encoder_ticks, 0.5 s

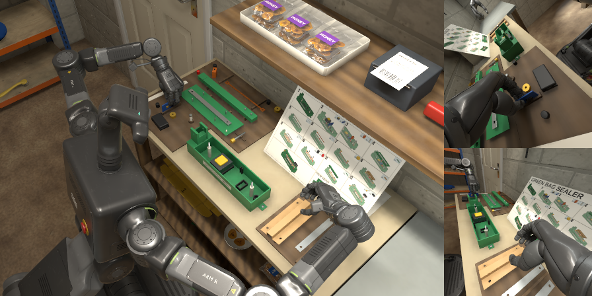R joints 106 65 -81 77 138 -79 -30, 522 -302 951, -28 43 -86, 64 75 17, 35, tips 15 22 124, 21 72 125, 4 72 125, -12 73 122, -28 74 109. L joints 118 87 -101 104 125 -77 -66, 409 374 847, 0 0 -100, -17 98 0, 0, tips 15 -38 124, 24 -52 125, 7 -53 126, -10 -40 59, -21 -40 54. Torso joints 150. Base. Camera -14 -746 2000, 32 55 -77, 86 -51 0
3254,2790,1126,2922,3624,1146,1712,35,15,22,124,21,72,125,4,72,125,-12,73,122,-28,74,109,3387,3035,894,3229,3471,1172,1298,0,15,-38,124,24,-52,125,7,-53,126,-10,-40,59,-21,-40,54,150,0,0,2048

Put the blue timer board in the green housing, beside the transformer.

3252,2789,1125,2921,3624,1147,1710,35,15,22,124,21,72,125,4,72,125,-12,73,122,-27,74,109,3430,2934,901,3225,3475,1202,1420,0,16,-54,118,22,-45,122,5,-42,120,-10,-41,57,-21,-41,52,151,0,0,2048
